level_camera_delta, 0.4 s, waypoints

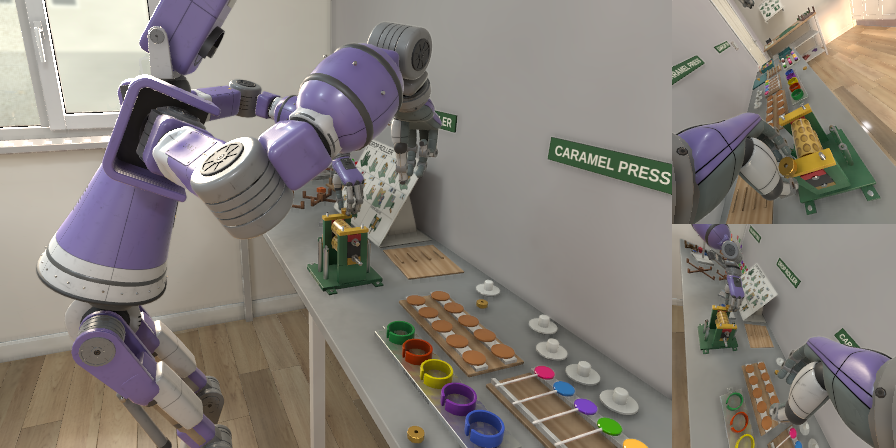R 126 198 789, 1 100 0, 49 0 87, 37, tips 15 21 124, 23 73 125, 6 73 125, -10 40 66. L 31 417 1248, 0 100 0, -54 0 84, 34, tips 15 -22 124, 24 -71 126, 6 -71 125, -10 -40 66. Base. Camera 592, 0 35 94, 100 -1 0

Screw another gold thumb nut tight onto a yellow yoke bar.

R500500500500500500501t500500500i500499500m500501500r500500500 L512465502500484500501t500500500i500500500m500500500r500500500
